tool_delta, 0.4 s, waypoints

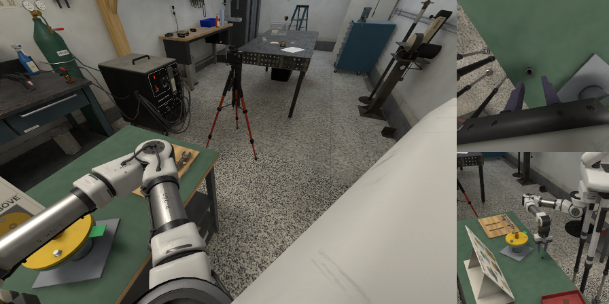R -383 507 7, 0 100 1, -81 0 58, 35. Base. Camera 575, 0 68 73, 100 0 0

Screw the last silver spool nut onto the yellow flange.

R508493512500501482500 B500500500
